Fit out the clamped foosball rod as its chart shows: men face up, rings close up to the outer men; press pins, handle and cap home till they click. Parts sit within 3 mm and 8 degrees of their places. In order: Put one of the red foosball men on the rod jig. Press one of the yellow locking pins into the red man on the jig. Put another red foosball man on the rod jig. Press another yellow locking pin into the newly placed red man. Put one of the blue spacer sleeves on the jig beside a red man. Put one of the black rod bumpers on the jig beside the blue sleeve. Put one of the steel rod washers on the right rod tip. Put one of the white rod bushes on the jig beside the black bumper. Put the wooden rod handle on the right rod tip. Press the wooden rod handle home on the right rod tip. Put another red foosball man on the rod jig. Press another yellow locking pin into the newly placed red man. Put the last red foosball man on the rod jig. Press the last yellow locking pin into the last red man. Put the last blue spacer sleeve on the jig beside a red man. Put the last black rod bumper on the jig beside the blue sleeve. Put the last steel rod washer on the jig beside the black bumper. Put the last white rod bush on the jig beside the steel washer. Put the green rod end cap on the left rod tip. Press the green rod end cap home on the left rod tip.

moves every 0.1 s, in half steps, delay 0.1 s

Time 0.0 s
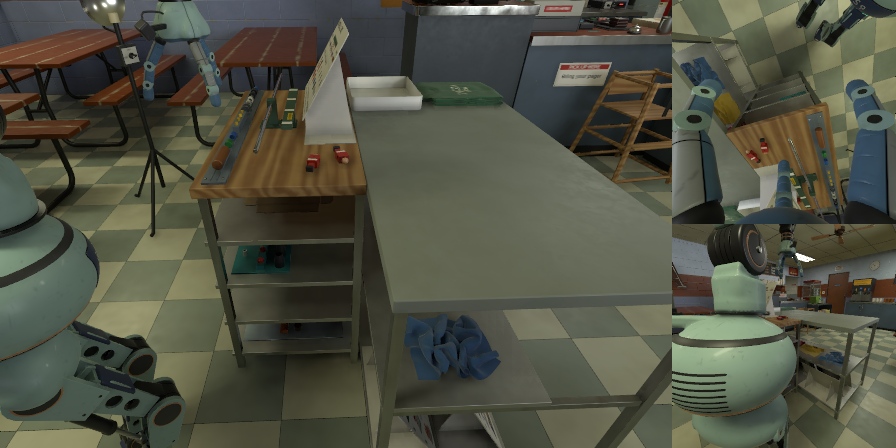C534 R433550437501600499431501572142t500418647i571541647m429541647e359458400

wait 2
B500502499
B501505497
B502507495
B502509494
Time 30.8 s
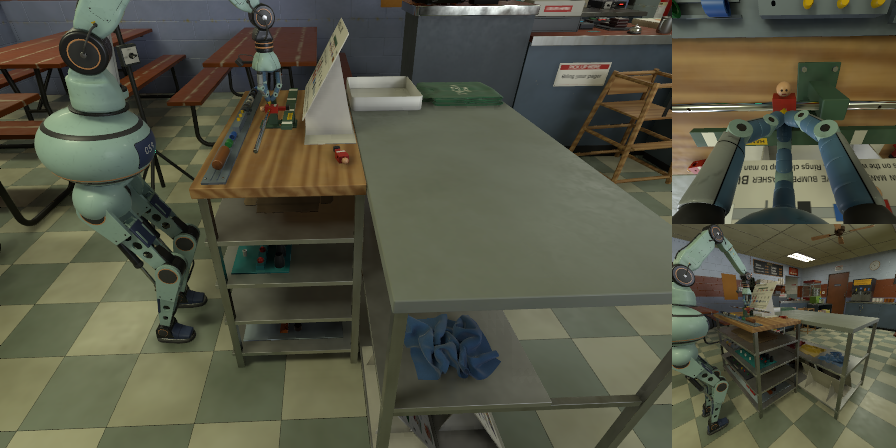C534 R441598592500600500547500588000t500493647i507504647m493504647e379480566

R500520500t500507497
R500524500
R503522499t500507496i490494494m509494494
R503520499t500508496i489493494m510493494
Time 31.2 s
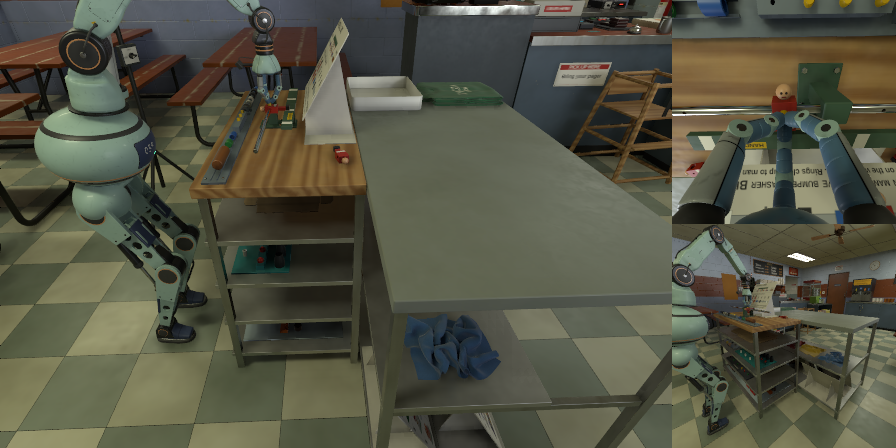C534 R441600592500600500547500588000t500494647i507505647m494504647e380480567

R503522499t500509496i488492493m511493493
Ri487492492m512492492
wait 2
R503514499t500507496i489493493m510493493
R503506499t500500498i496497496m503497496
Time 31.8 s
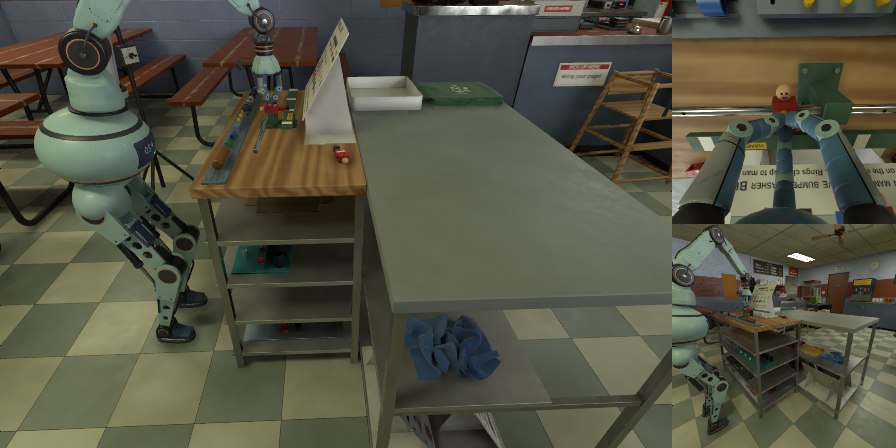C534 R441600592500600500547500588000t500494646i507505647m494504647e380481567

R503502499t500493500i504502499m494502499
R503500499t500490501i507504500m492504501
R501498498i508504501m493504501
Ri506503501m495503501
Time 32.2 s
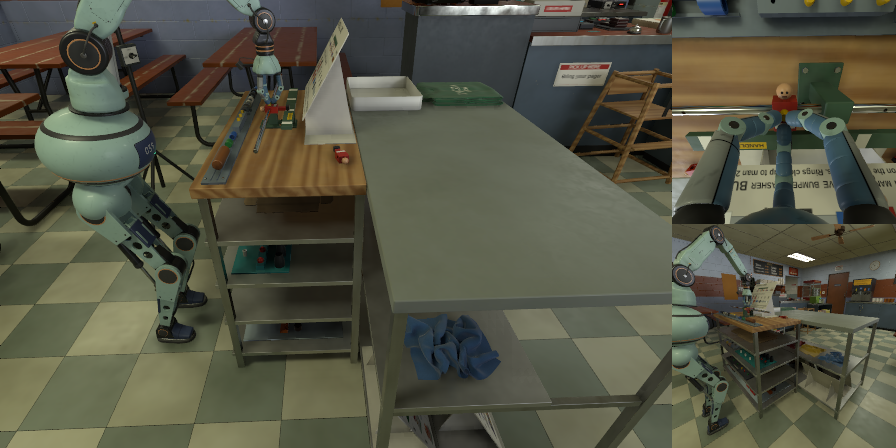C534 R442600592500600500547500588013t500485647i512507646m488507646e380480567

R500504500i502501500
R500510500
R500512500
R500510500
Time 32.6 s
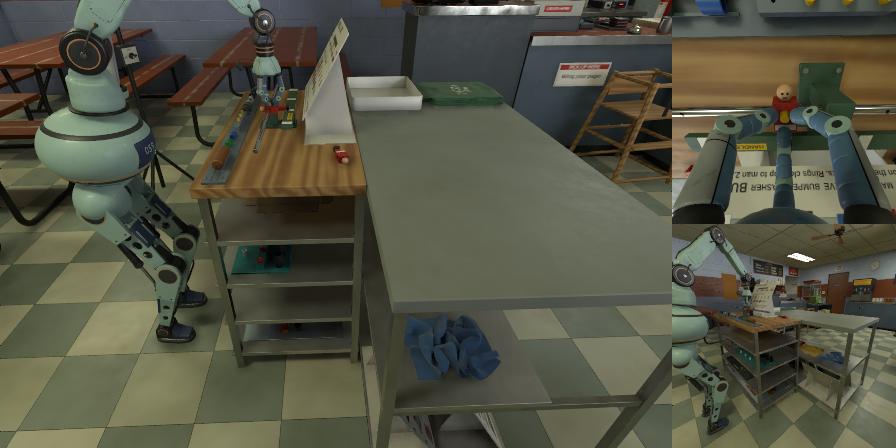C534 R442601592500600500547500588017t500483647i514508646m486508647e380481567

hold
hold
Rt500506500i496498500m504497500
hold
Rt500506500i496498500m504497500
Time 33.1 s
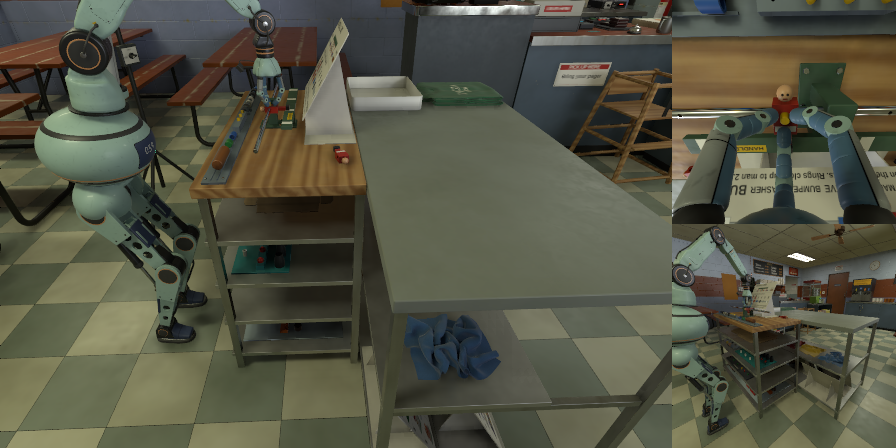C534 R442602592500600500547500588013t500486647i513508647m487507647e381481567

Rt500501500i501500500m505498500
Rm505498500
Rt500500499m505498500
Rt500504498i495497498m503499498
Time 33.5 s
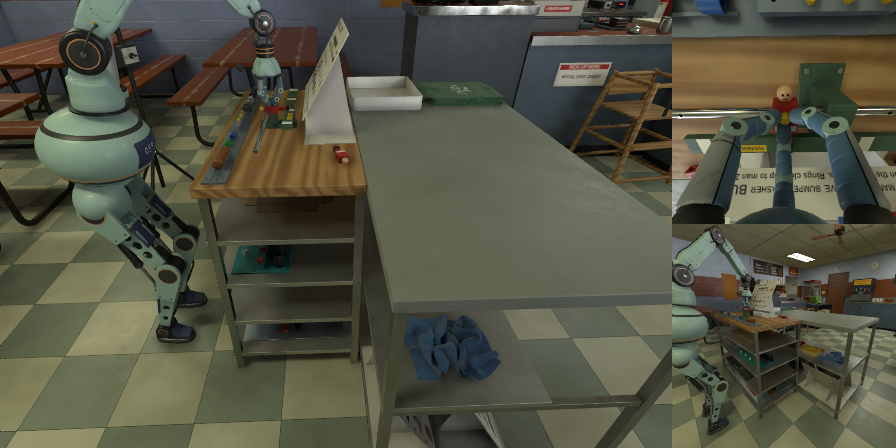C534 R441601592500600500547500588010t500488647i514508647m491505647e380481567

Rt500508497i490495496m506497496
Rt500511495i486493493m509495493
hold
R499502502i488492494m510494494
R499498502i489492494
R499496502
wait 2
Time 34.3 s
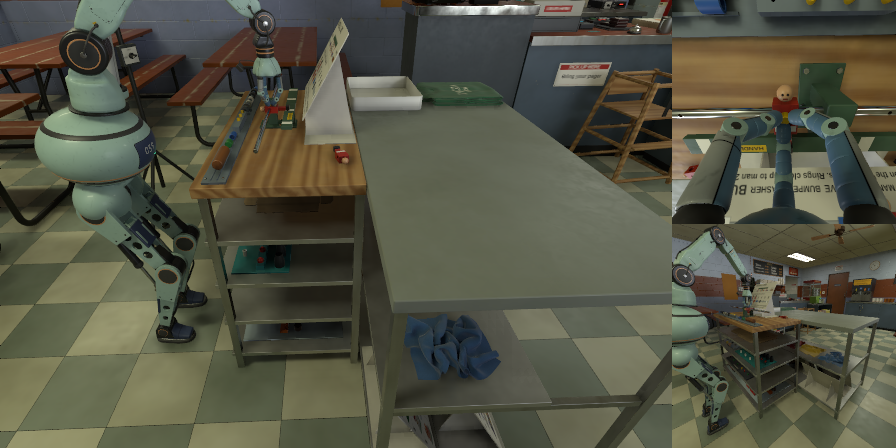C534 R442601592500600500547500588006t500489647i512507647m492504646e380481567

hold
Rt500505498i494496497m505497497
R500500500t500501500i499500500m501500500
R500498500t500498500i502501500m498501500
R500490500t500496500i504502500m496502500
R499476502t500490499i508504499m491506499
R501464496500504500500t500496499i502501499m496503500
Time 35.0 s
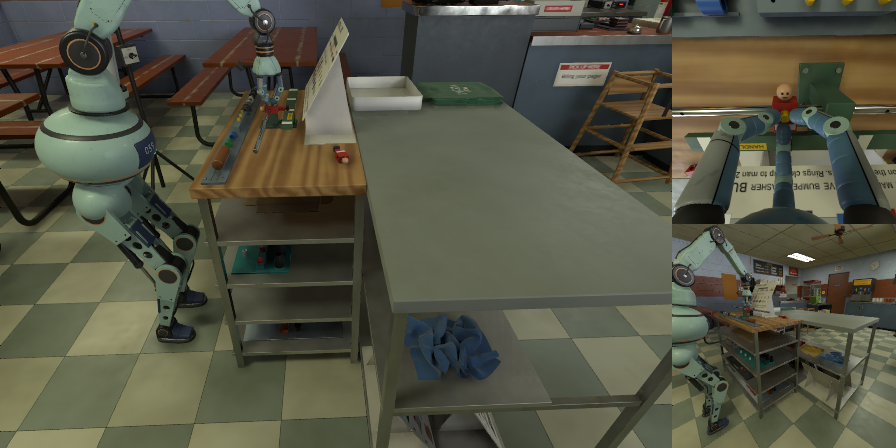C534 R442600592500600500547500588013t500486647i514509647m489505646e380481567

R513474477500530500500t500488500i511506500m488508501
R524492458500556500500t500488500m488507501
R530500449500568500500
R528502447499572502500
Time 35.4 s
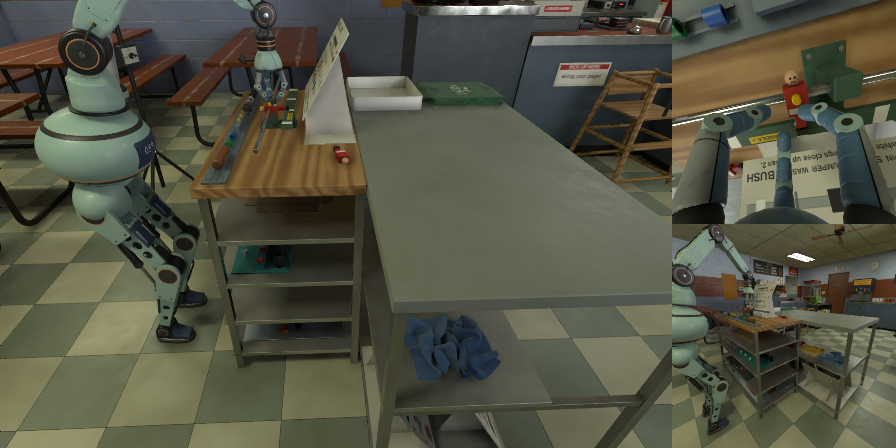C534 R445595586500600500570499571039t500472647i524514647m477513647e379479564

R528502448499570502500
R530500449498570499500
R530500449498570499500
R530500447500570500500
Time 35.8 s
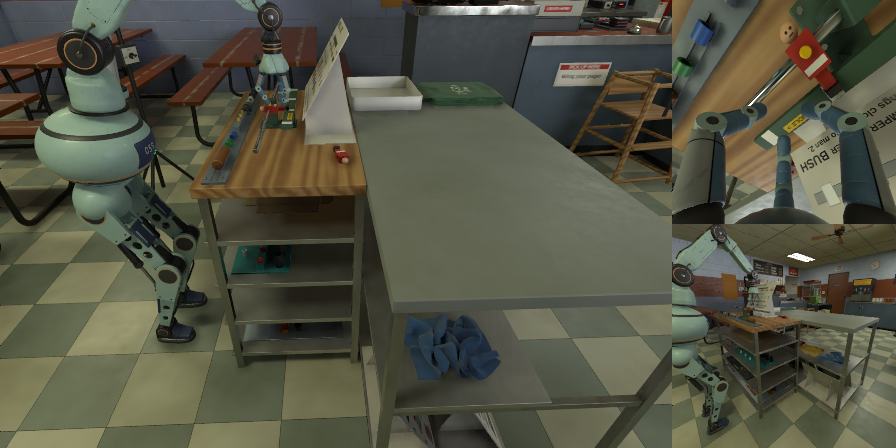C534 R452595573500600500598500518045t500469647i527515647m474515647e383481558

R528500448500570500500
R528500448500570500500
R528500448498570499500
R530500449498570499500
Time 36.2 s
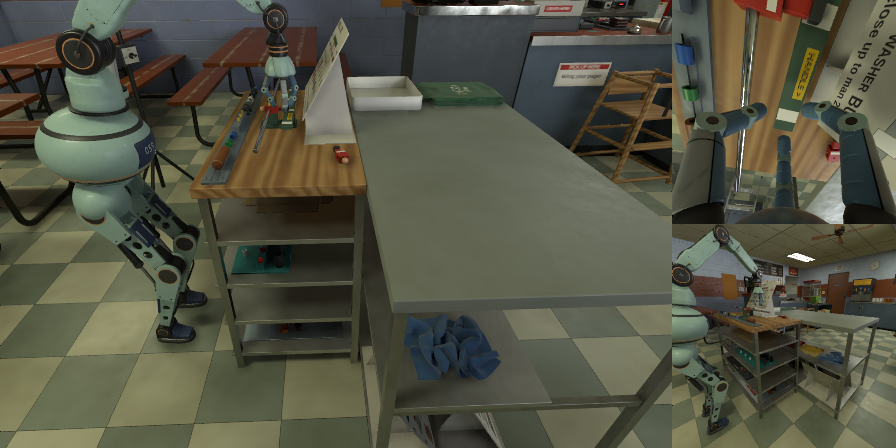C534 R458595561500600500594500465045t500469647i527515647m474515647e386484554

R530500449500570500500
R529502451500570500500
R530504454500570500500
R533506457500570500500
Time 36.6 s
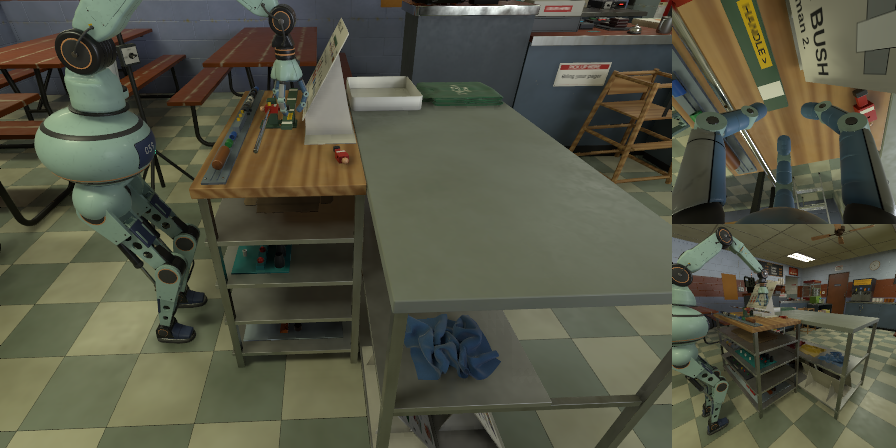C534 R465596550500600501562501422045t500469647i527515647m474515647e390488549

R535508462498572499500
R534510466497570501500
R537512469500570500500
R538516472500570500500
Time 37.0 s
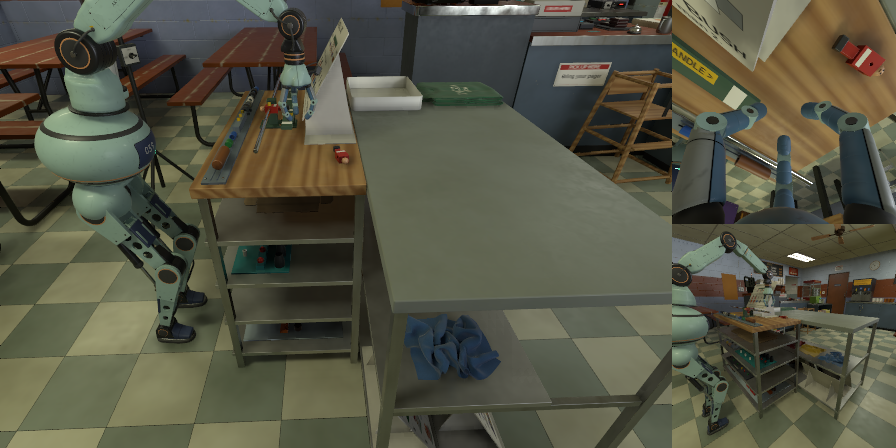C534 R473598542500600500512500401045t500469647i527515647m474515647e396495545

R541518477500570500500
R541520481498570499500
R543522486498570499500
R545524489500572500500
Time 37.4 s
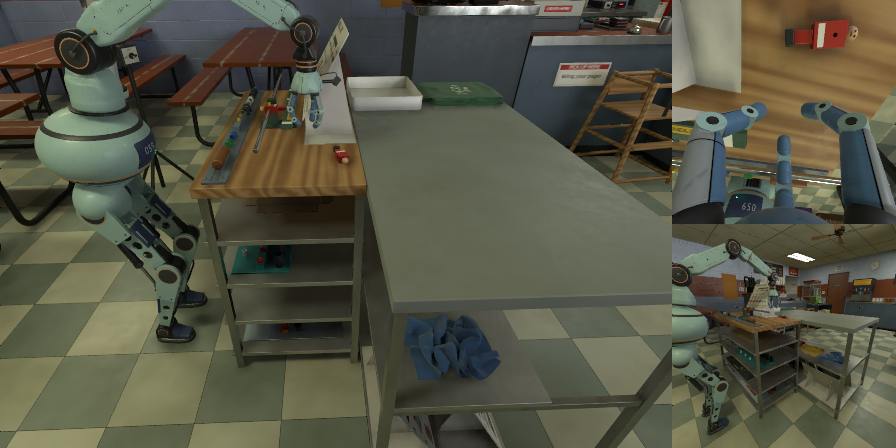C534 R481602538500600500466500406045t500469647i527515647m474515647e400502543

R546526491500570500500
R546530496500570500500
R549532501498570499500
R551534502498570499500
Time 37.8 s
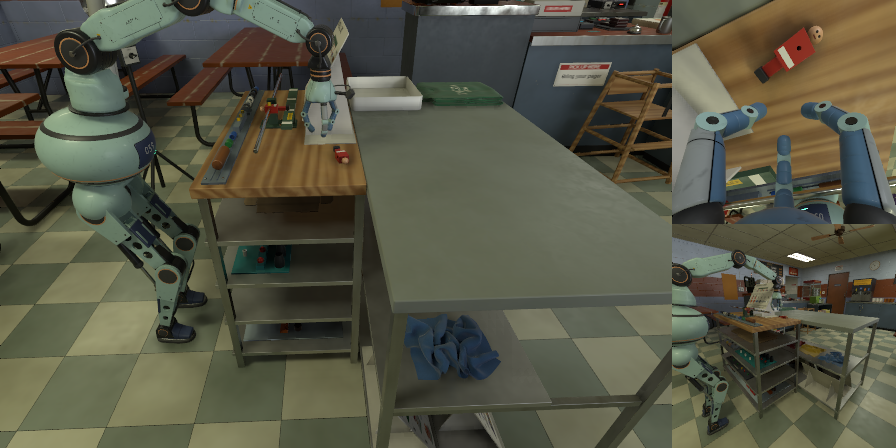C534 R492609537499600500418499443045t500469647i527515647m474515647e409521542

R544530501500562500500
R538524501501552498500
R523514502499530497500
hold
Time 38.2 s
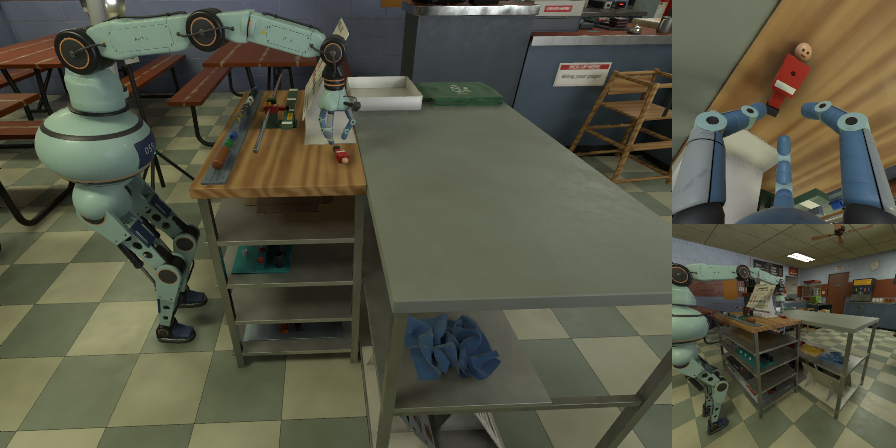C534 R500614537500600500403500477045t500469647i527515647m474515647e414540542

hold
R501500498500500500500
R501500498
hold
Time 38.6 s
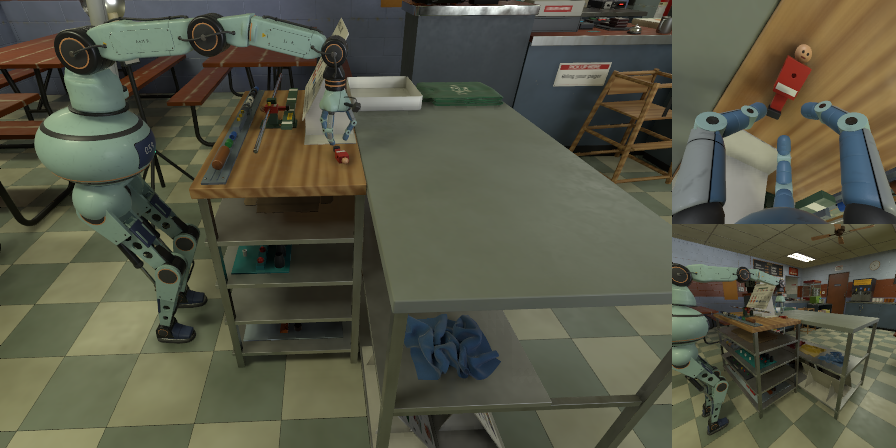C534 R500614537500600500403500477045t500469647i527515647m474515647e414541542

hold
R498516499
R498532499
R500538500
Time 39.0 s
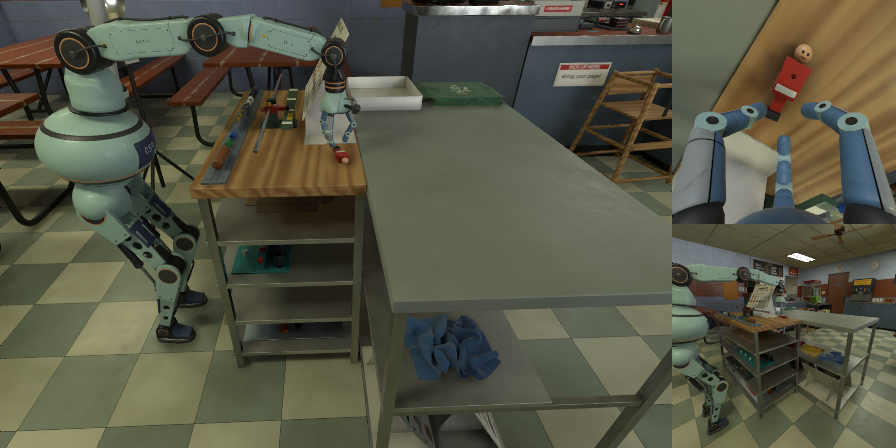C534 R500617537500600500403500477045t500469647i527515647m474515647e414541542

R500536500
R500532500
R500526500
R500516500
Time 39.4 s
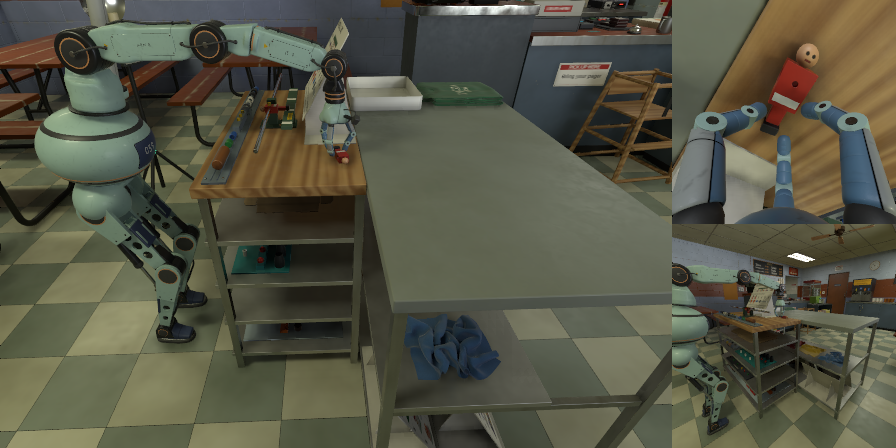C534 R499624537500600500403500477045t500469647i527515647m474515647e414546542

hold
hold
Rt500505500i495497500m505497500
hold
Rt500505500i495497500m505497500
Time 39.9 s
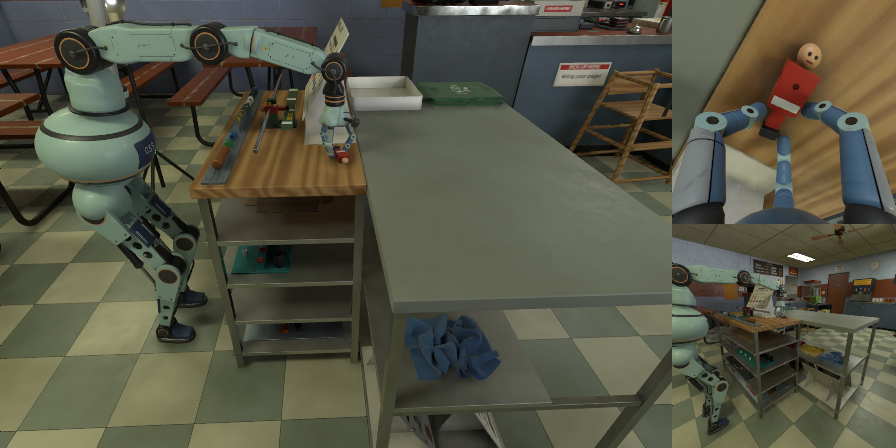C534 R499625537500600500403500477041t500471647i525514647m475514647e414546542

Rt500505500i495497500m505497500
Rt500505500i495497500m505497500
Rt500501500i495497500m505497500
Ri499499499m506497499
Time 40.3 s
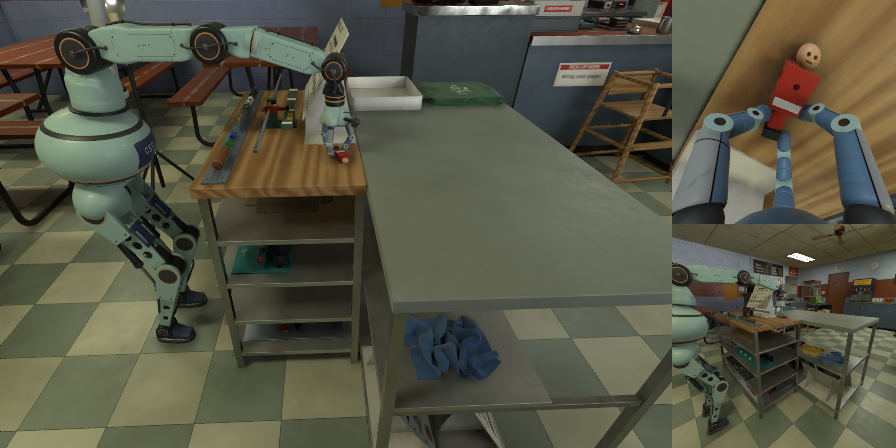C534 R500625537500600500403500477031t500476647i520512647m480512647e414546542

Rm506496499
Rt500500499m506496499
hold
Rm505497500
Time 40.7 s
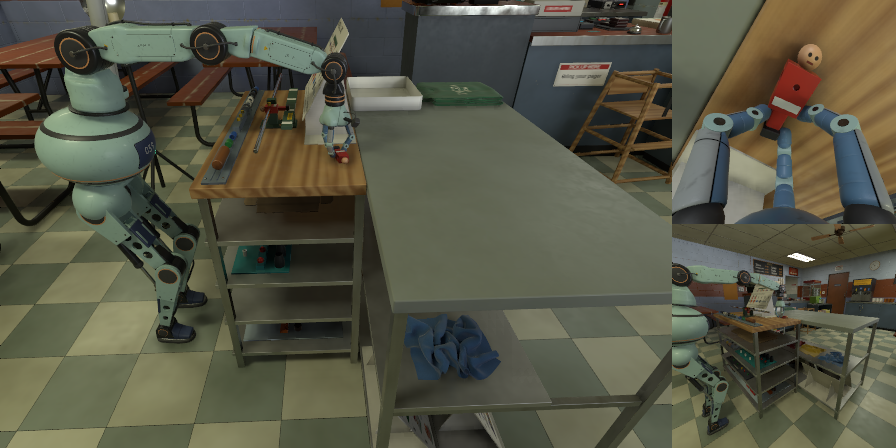C534 R499625537500600500403500477028t500474647i520512647m485509647e414546542

Rm505497500
Rt500501500m505496500
Rm506496499
Rt500501500m506495499
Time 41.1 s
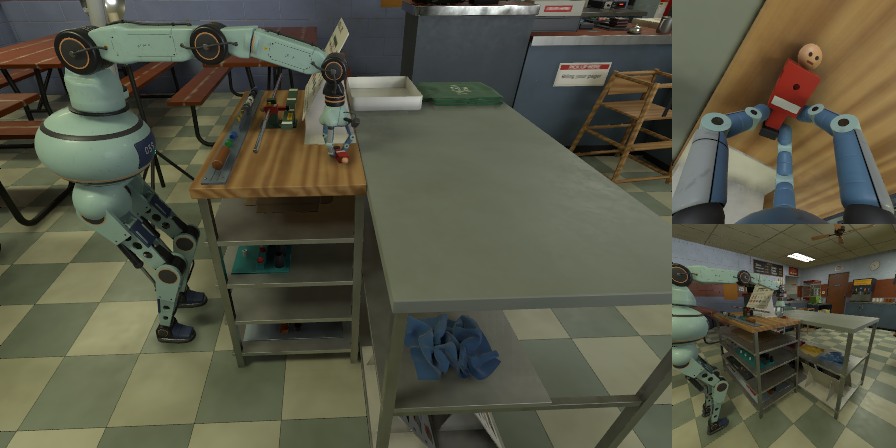C534 R499625537500600500403500477025t500473647i520512647m490507648e414546542

Rt500505498i496497498m506495496
Rt500513495i486492493m514491490
Rt500521491i477487487m521486482
Rt500522490i477486485m522485481
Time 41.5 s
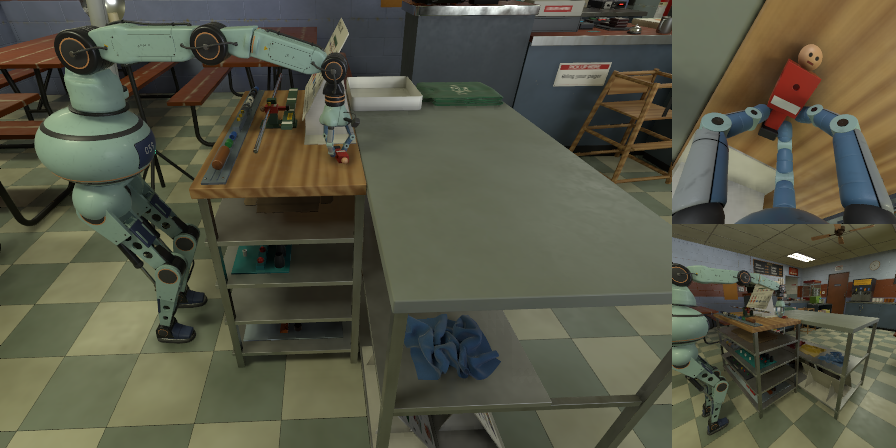C534 R499625537500600500403500477014t500475646i513508643m498505644e414546542

Rt500521490i483490489
hold
hold
R498476495500492500500
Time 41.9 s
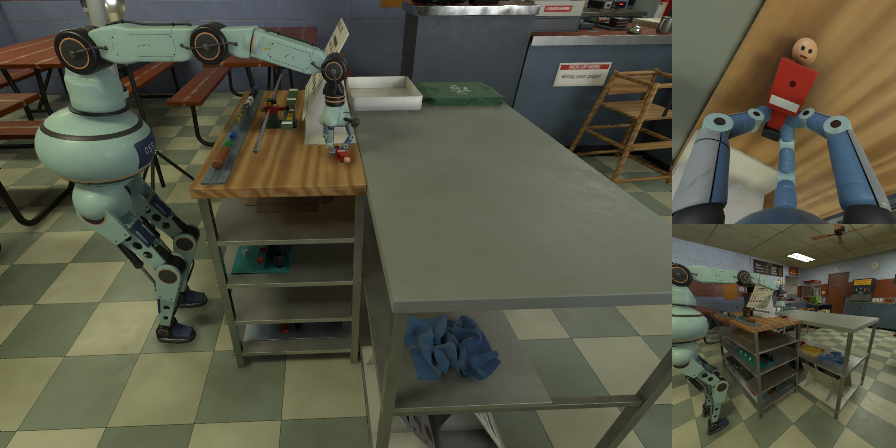C534 R499625537500600500403500477010t500477646i510505642m499505644e414546542

R492454488500480500500
R481456476501458498500
R475472465499440497500
R472480462498432499500
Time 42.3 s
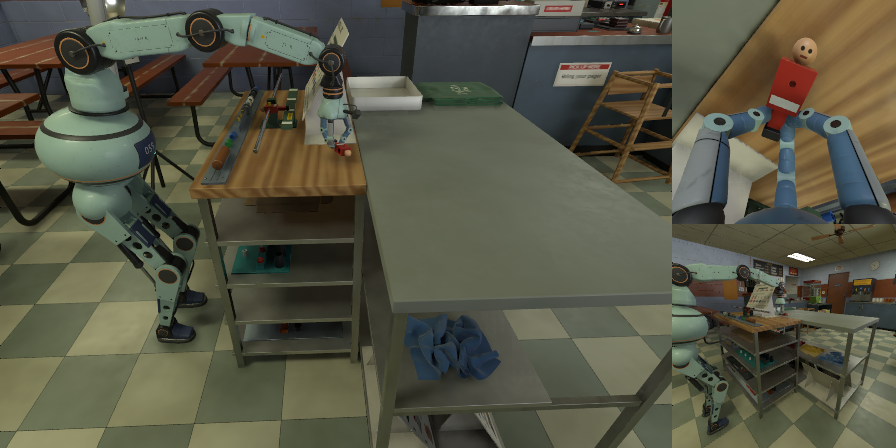C534 R497617533501600500411501455010t500477646i510505642m499505644e412531540

R470482461498430499500
R470482459498428499500
R470482459496428499500
R470482459496430499500
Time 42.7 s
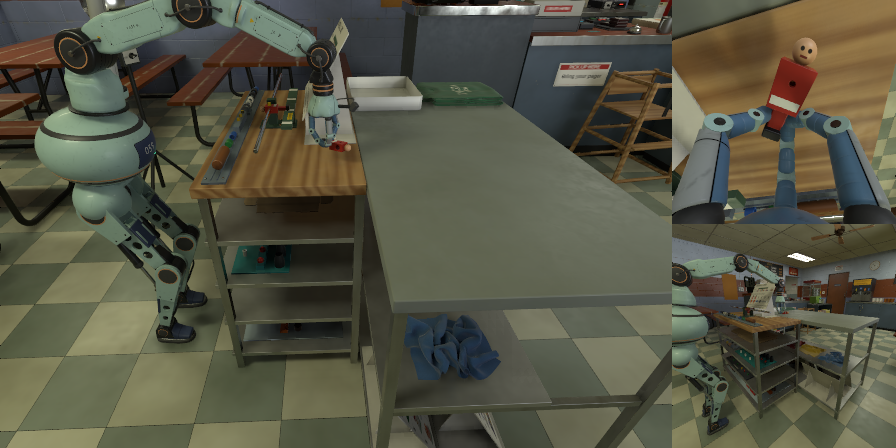C534 R491614525501600499441500419010t500477646i510505642m499505644e409521537

R472482462497430501500
R472482460497428501500
R470482459496428500500
R470482461496428500500
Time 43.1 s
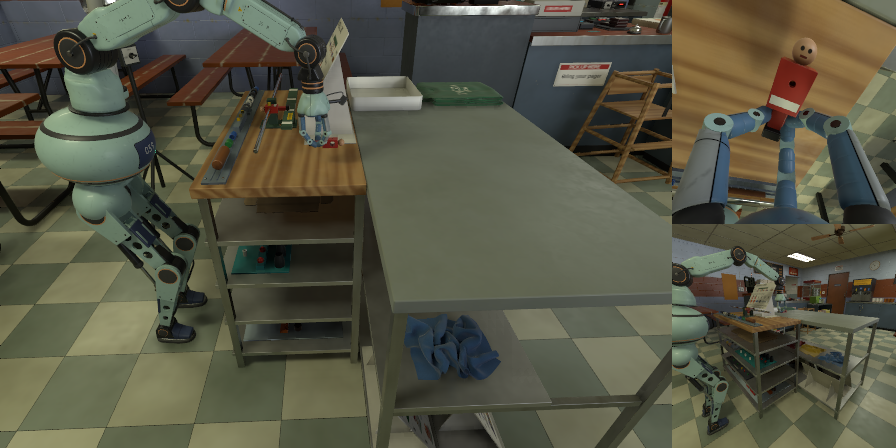C534 R484610515503600498498498400010t500477646i510505642m499505644e404510532

R470482461497430501500
R472482460497430501500
R472484460496430500500
R470482461496428500500
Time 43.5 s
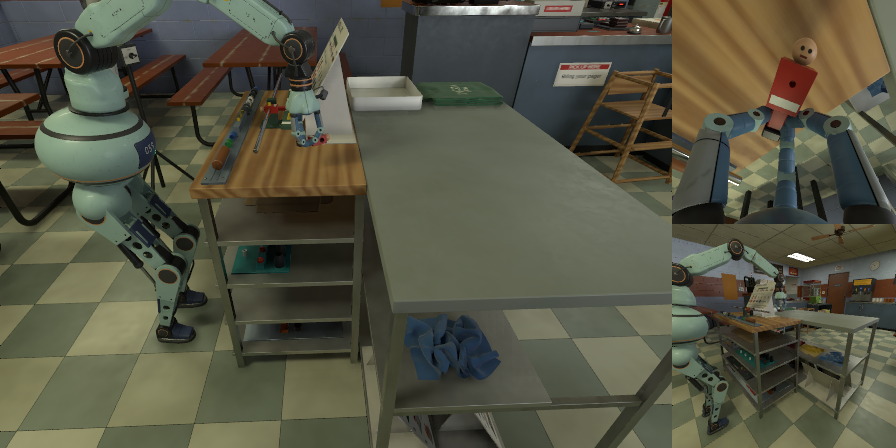C534 R478606506504600496550495413010t500477646i510505642m499505644e399503529

R470482461495430502500
R470484461495430502500
R472484460495430502500
R472482460495430502500
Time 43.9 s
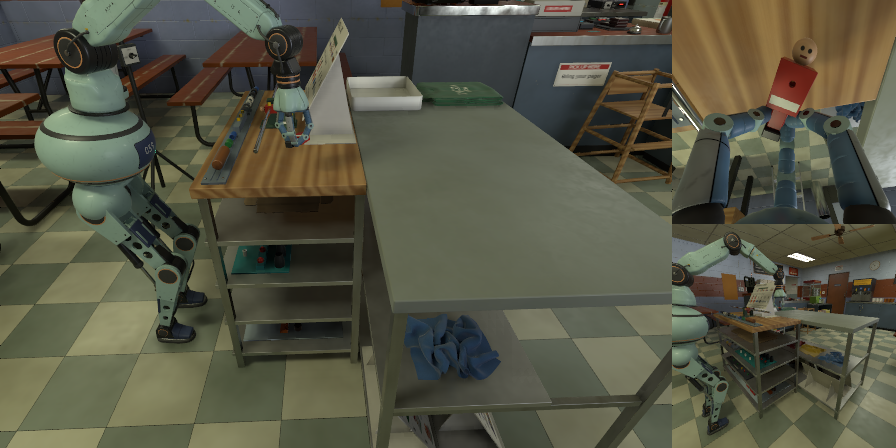C534 R471602498505600495587493452010t500477646i510505642m499505644e394498526

R472482462495430502500
R471484464495430502500
R473486464495430502500
R474490471494430504500
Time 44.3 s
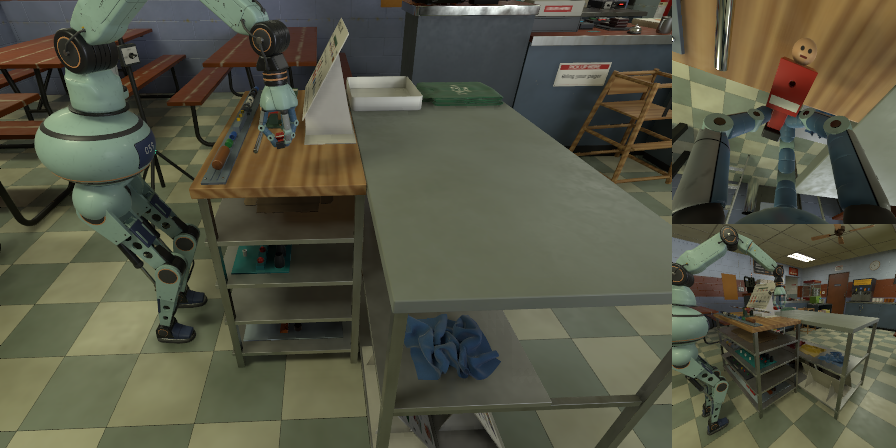C534 R465598489506600494600494503010t500477646i510505642m499505644e390493523

R477494476494428504500
R480502486494428504500
R483506494492430504500
R487512501492430504500
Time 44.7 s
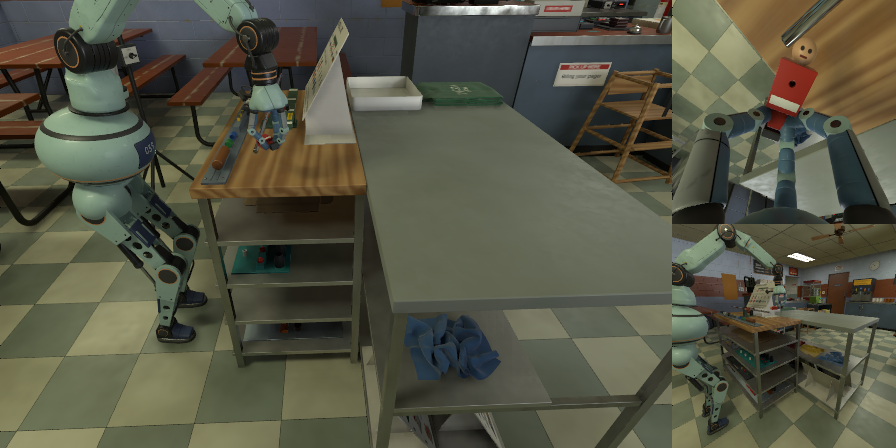C534 R460598485507600493584498555010t500477646i510505642m499505644e387491522

R488516510494430504500
R491522518494430504500
R494526523492432504500
R497530526492436504500
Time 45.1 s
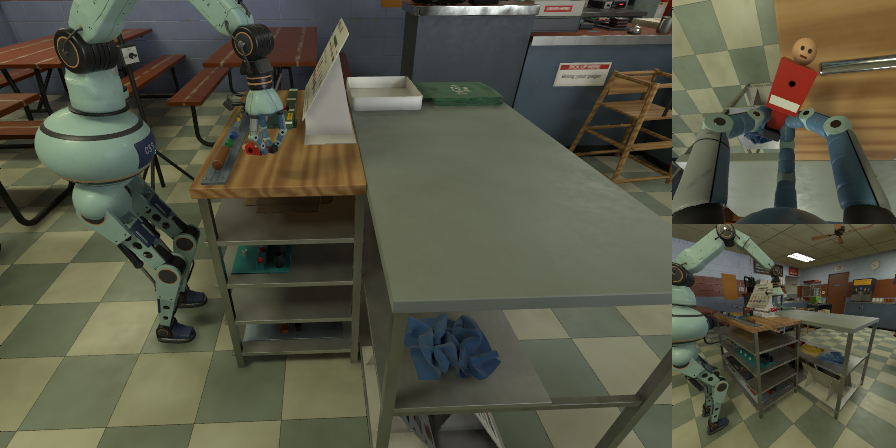C534 R457602487508599492544504590010t500477646i510505642m499505644e387490523

R498528527494446504500
R498516516497470503500
R500504506500490500500
hold
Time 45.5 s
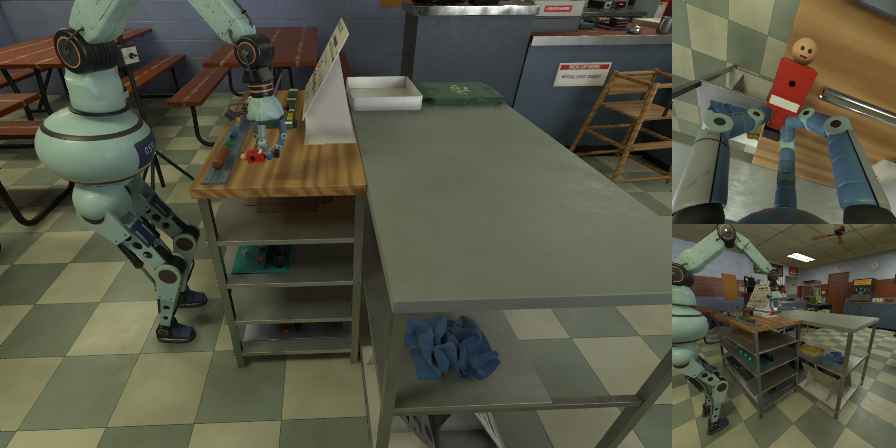C534 R457607492508599491514508599010t500477646i510505642m499505644e389491525

hold
R500500500500500500500
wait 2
R498500510498502499500
R499500519496504499500
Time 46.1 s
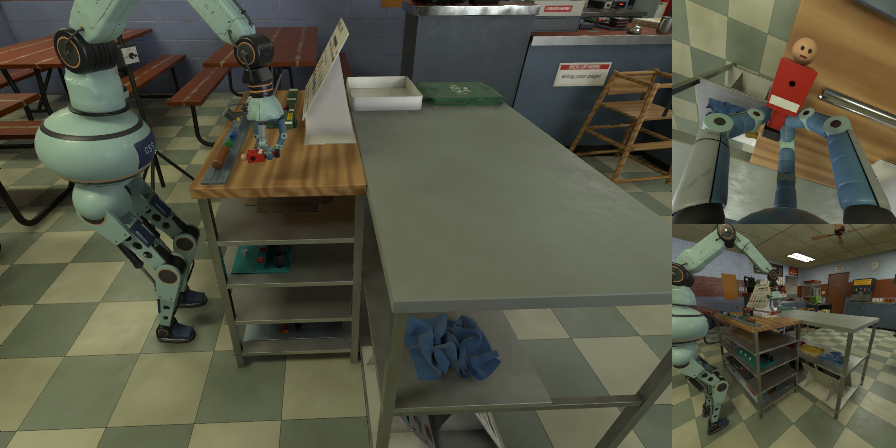C534 R457607493509599491513508599010t500477646i510505642m499505644e388490525

R499498521
R500500517
R499500515
R500500513
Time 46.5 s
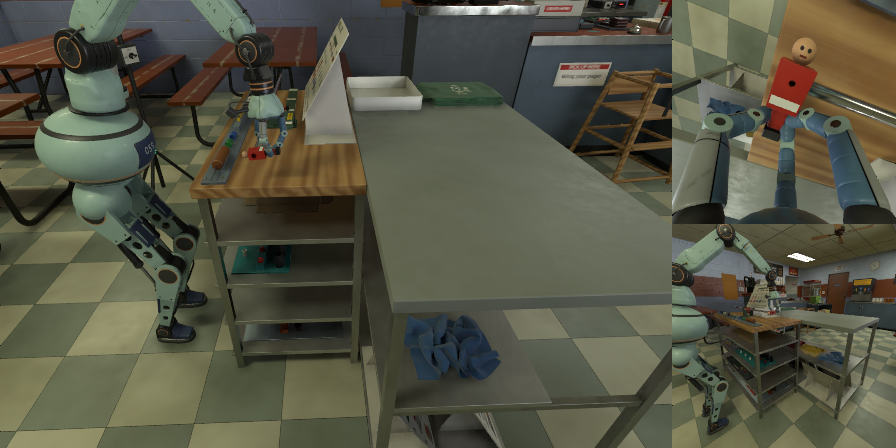C534 R457606497509599489515509598010t500477646i510505642m499505644e388489528

R499500508
hold
hold
R498500527
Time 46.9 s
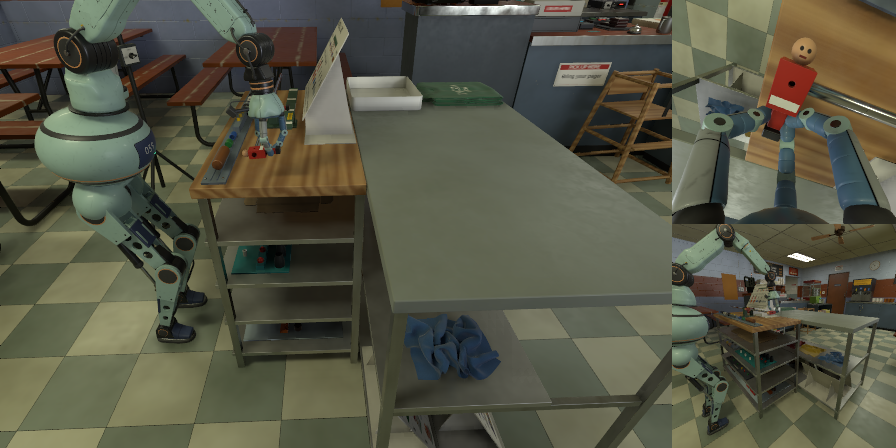C534 R457607498509599490515509599010t500477646i510505642m499505644e388489528

R496500556
R494498579
R494500592
R495500599
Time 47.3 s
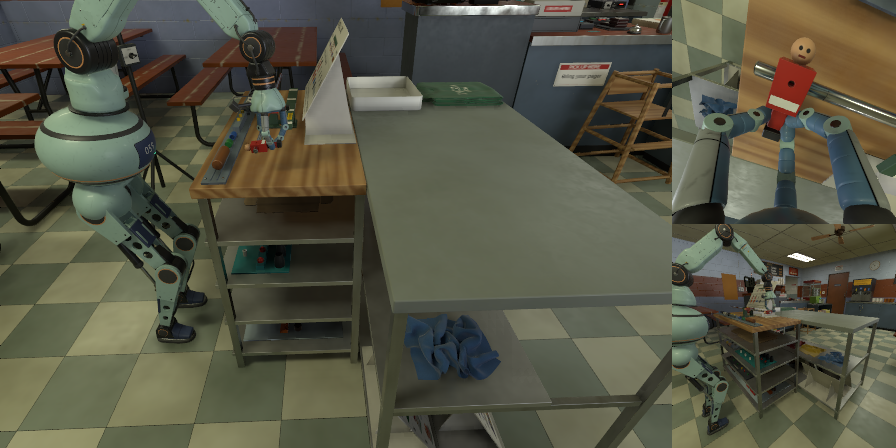C534 R456606514509599489515509599010t500477646i510505642m499505644e387486536

R494500598
R495500600
R494500596
R494500596
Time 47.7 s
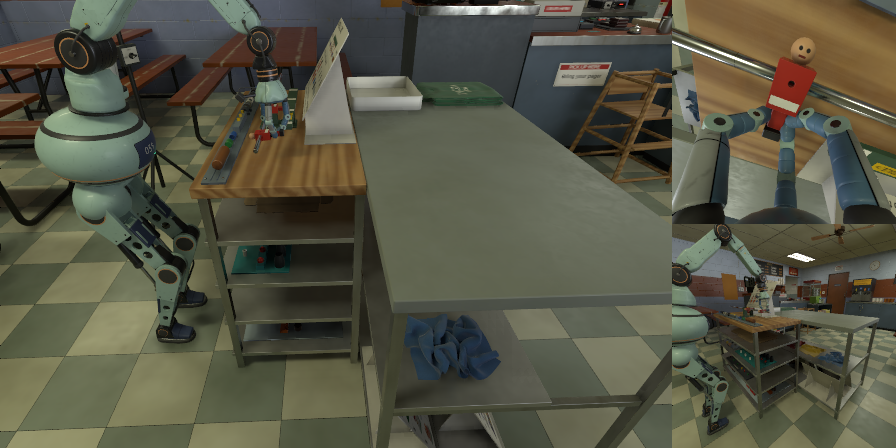C534 R455606535509599489515509598010t500477646i510505642m499505644e386484546

R494500590
R495500571
R496500550
R497500526
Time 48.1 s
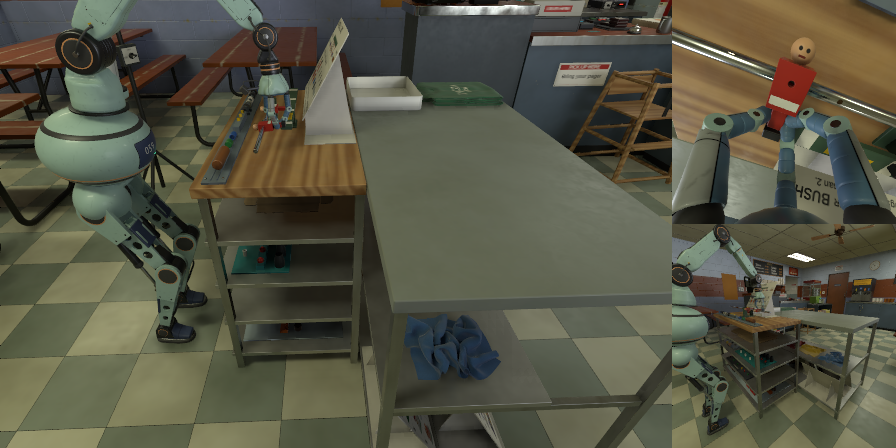C534 R455606551509599489515509598010t500477646i510505642m499505644e386484553

hold
hold
hold
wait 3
R500502513501502503500
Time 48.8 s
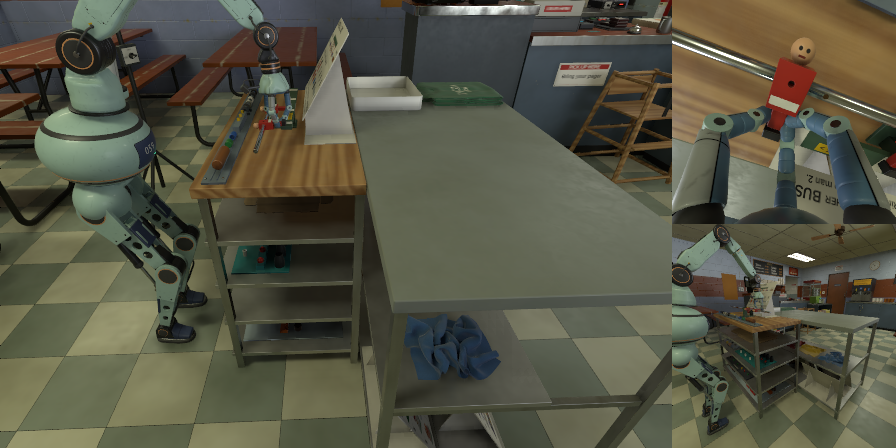C534 R455606553509599490514509599010t500477646i510505642m499505644e386484553

R499504525500502506500
R500504530501502509500
R500502530501502509500
R498502523500500506500
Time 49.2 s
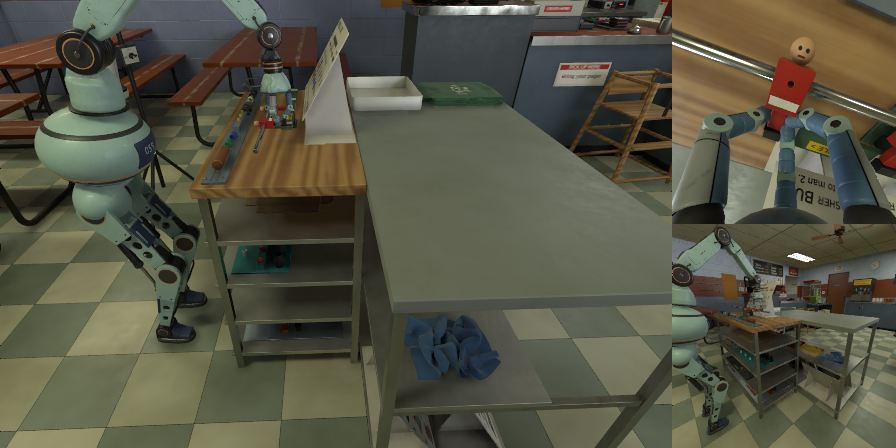C534 R455607558504599490515509598010t500477646i510504642m499505644e388486556

R499502515
R499500508
hold
hold
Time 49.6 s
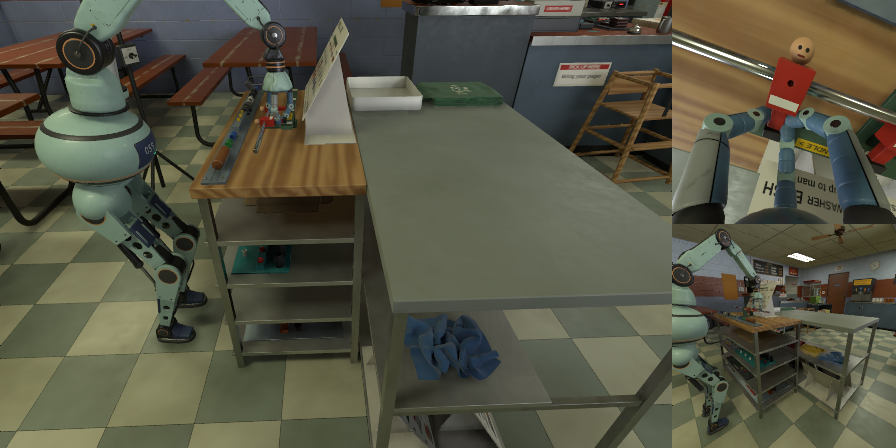C534 R454607561502599490515510598010t500477646i510504642m500505644e388487557

hold
hold
R499500502
R499500504
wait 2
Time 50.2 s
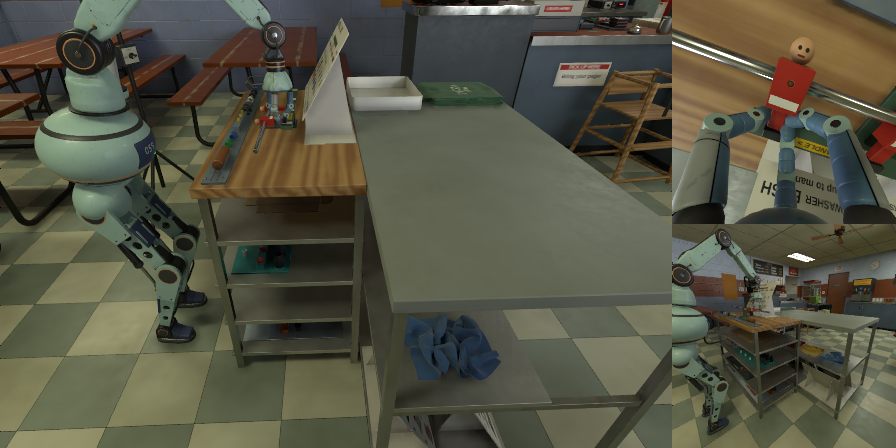C534 R454607561502599490515510598010t500477646i510504642m500505644e388487557

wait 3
R502500501t500511496i491496496m510492493
Rt500501500i499500500m501500500
R504500500t500498500i502501500m498501500
R507502498t500496500i503502500m496502500
R507500498t500492499i508505501m486507501
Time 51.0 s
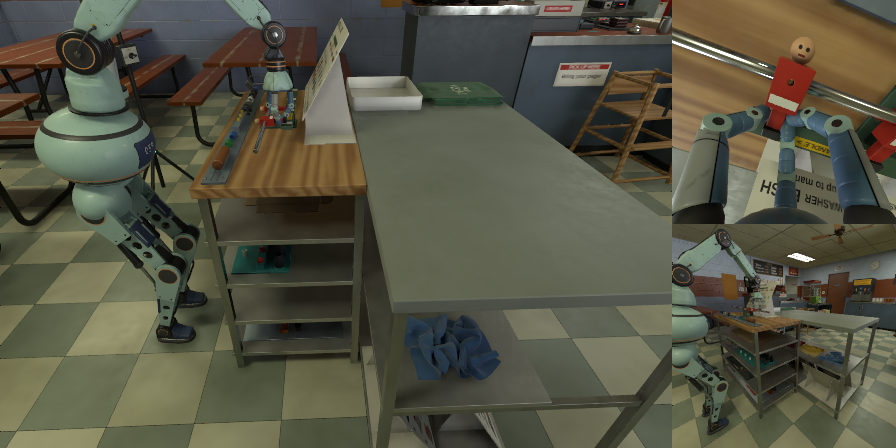C534 R455607561502599490515510598015t500473646i513505643m500506643e389487557

R506496500t500491500i509507503m475511503
R504488500t500495500i509507503m471512503
R500480500t500502501i507505503m474509502
R498466499t500505500m490502501
